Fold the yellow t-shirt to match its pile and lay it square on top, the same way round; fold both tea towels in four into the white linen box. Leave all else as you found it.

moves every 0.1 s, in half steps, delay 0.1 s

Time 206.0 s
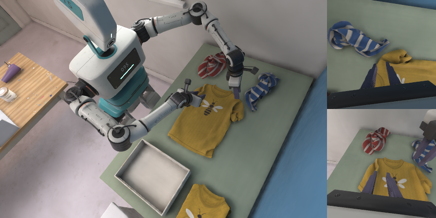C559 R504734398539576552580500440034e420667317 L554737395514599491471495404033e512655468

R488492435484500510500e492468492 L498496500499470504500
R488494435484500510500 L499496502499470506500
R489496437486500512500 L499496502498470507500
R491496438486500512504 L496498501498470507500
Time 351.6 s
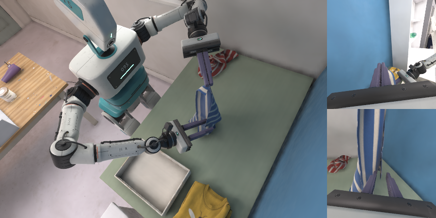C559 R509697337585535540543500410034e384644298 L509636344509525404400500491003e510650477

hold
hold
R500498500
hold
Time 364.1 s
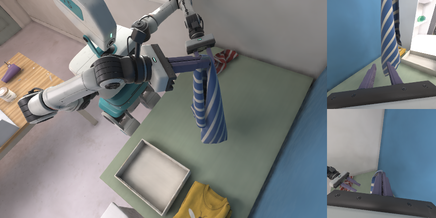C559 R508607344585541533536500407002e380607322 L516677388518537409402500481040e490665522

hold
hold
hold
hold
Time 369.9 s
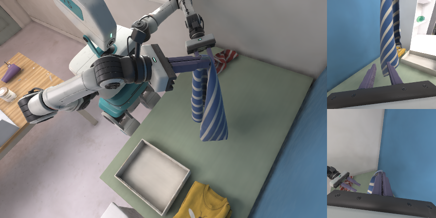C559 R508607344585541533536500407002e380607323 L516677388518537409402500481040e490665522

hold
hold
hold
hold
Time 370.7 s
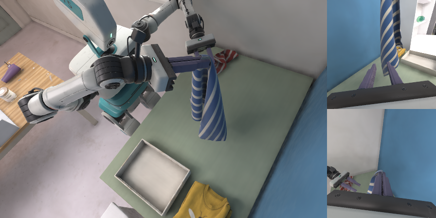C559 R508607344585541533536500407002e380607323 L516677388518537409402500481040e490665522

hold
hold
L488496495
L474490488500502500497
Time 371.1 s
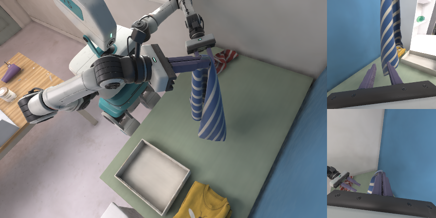C559 R508607344585541533536500407002e380607323 L515677388518537409402500481040e490665522

L460486479500506500500
L453484474498508500500
L454484470498508500500
L455486468498508500497
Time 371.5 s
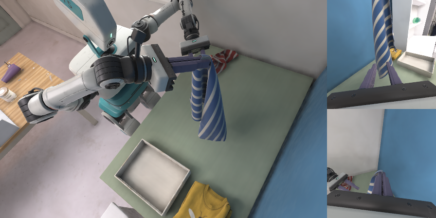C559 R508607344585541533536500407002e380607323 L505674382513536408401500486037e494665518

L461488466498508500500
L464490463498508499500
L468492460498508499500
L468494462498508500500
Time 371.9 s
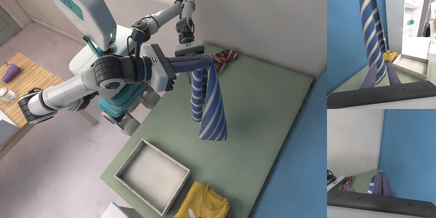C559 R508607344585541533536500407002e380607323 L497671374508535407400500492034e500666509

L471494464498508500500
L473494465498506500500
L476496467498504500500
L480500470500504500500e518498465
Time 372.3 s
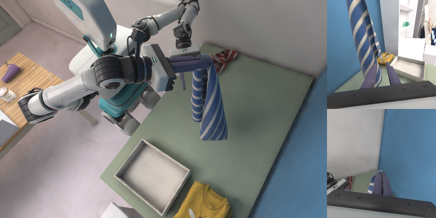C559 R508607344585541533536500407002e380607323 L491670366503534406400500496034e505666500

L485504471e515496468
L491506469
L496508468
L501512469
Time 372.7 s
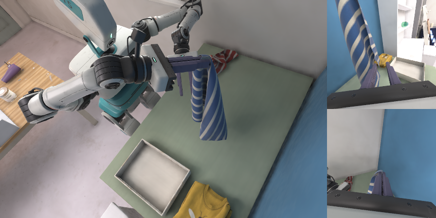C559 R508607344585541533536500407002e380607323 L489671359502535406400500498034e508666492

L505514468
L509514469
L508514475
L508512484
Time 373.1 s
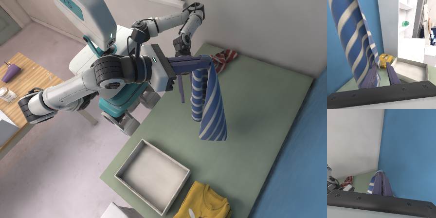C559 R508607344585541533536500407002e380607323 L490675352502534406400500498034e510668486

L504506493
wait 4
L500500500500500500466
hold
hold
hold
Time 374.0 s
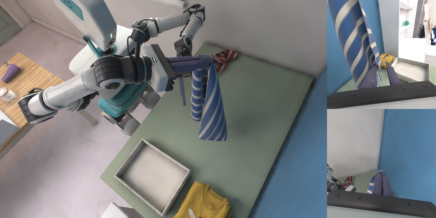C559 R508607344585541533536500407002e380607323 L491675352502534406400500498034e510669485

hold
hold
hold
hold
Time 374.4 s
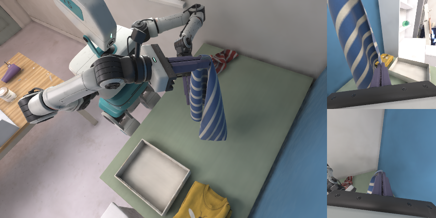C559 R508607344585541533536500407002e380607323 L491675352502534406400500498002e510669485

hold
hold
hold
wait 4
R494502499 L511500512
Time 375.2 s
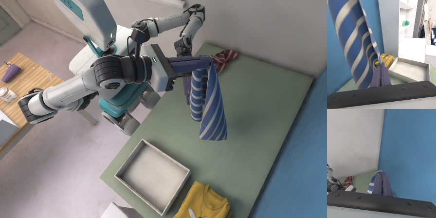C559 R508607344585541533536500407002e380607323 L491675352502534406400500498002e510669485

R488504501499500502500 L522498523500498500500
R482506502 L534496537502496500500
R478510503497500505500 L542496547504494499500
R476512502498500507500 L543496551504494501500
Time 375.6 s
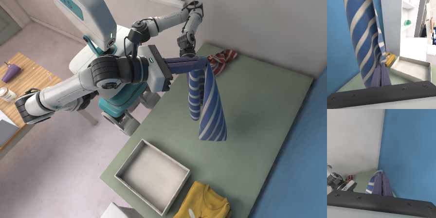C559 R504609344584543533536499407002e377606322 L498675359505536407400500495002e507667495

R474512504 L541494550504494501500
R474512504499500504500 L538492548504494501500
R474510502498500507500 L536488549504494499500
R474510502498500507500e484504492 L535480549504494499500
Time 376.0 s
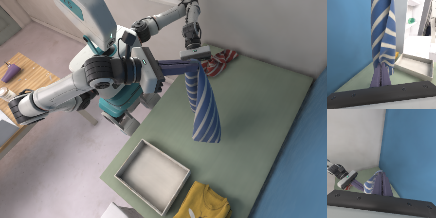C559 R498611345582547532536500407002e372606322 L506673371509538408400500490002e502666506

R474512502498500507500 L533470550504494501500
R472512503 L528462549504494501500
R472512505499500504500e480506493 L524458548504494501500
R472510505498500507500e485508489 L519456543504492501500
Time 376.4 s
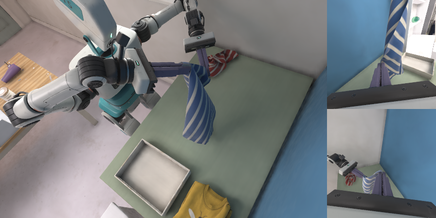C559 R492614346581550531536500407002e367607320 L513665382513541410401500486002e498663513

R474512502498500507500e486506491 L518454539504492501500
R474512502499500504500e482506492 L515450537504494501500
R474512504499500504500e484506494 L511444536504494501500
R474510504498500507500e486506493 L506440532504494501500
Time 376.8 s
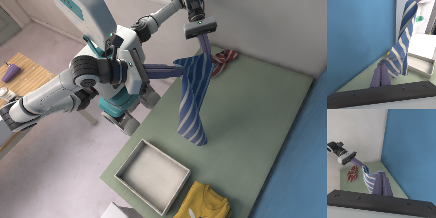C559 R486617346579554530536500407002e364608318 L516654390517544412402499481002e496661515

R474512502498500507500e486508493 L502440526504494501500
R474512502499500506500e484508492 L496442519504494499500
R474510502499500504500e486508491 L491442513504494499500
R474510504497500505500e486508493 L488440511502492501500
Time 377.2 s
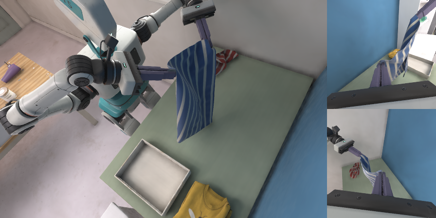C559 R480619347576557530536500407002e361610316 L515640395521547414403500477002e498656511

R474512504497500505500e488510493 L486440510502492501500
R476510504499500506500e490510492 L485438508504494501500
R478510501499500504500e490508492 L483440508504494501500
R482510502499500504500e492508492 L485452506
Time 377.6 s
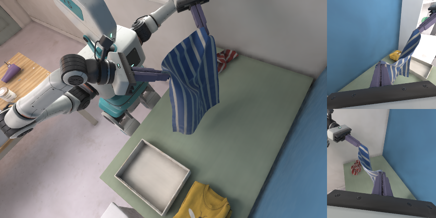C559 R475621348574560529536500407002e358612314 L512627397524550417404499472002e501648505

R486506503e496508493 L491466504500496500500
R494502501 L496482501
L498494500
R500500500
